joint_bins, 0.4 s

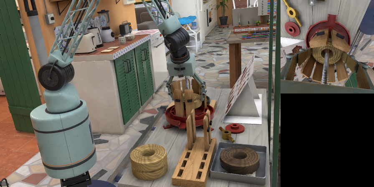R joints 31 32 123 44 29 -121, 636 -230 152, 22 26 -94, -76 65 0, 137. Torso joints 42. Base. Camera 13 -1497 690, 27 91 -33, 94 -32 -13

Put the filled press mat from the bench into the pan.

128 139 130 147 119 106 186 128 128 128 128
